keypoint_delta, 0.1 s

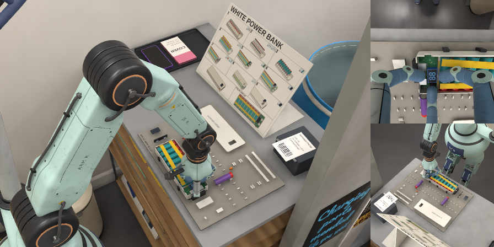R 31 1029 673, 0 100 3, -1 -3 100, 25, tips 0 -22 133, 18 10 132, -17 10 133. Base. Camera 1062, 0 74 67, 100 0 0

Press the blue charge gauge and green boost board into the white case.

R500500500499500496500499505t500500500i501500500m499501500 B500500500
